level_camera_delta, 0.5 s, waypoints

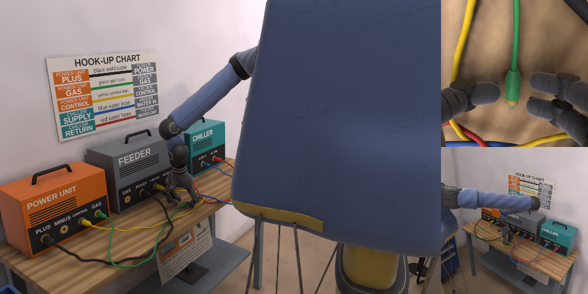R -172 702 1352, -1 97 24, -91 -11 39, 28, tips 0 -26 159, 15 25 160, -15 24 160. Base. Camera 719, 0 31 95, 100 1 0

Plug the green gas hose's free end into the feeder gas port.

R500515500500500500501i500500500m500500500 B500500500
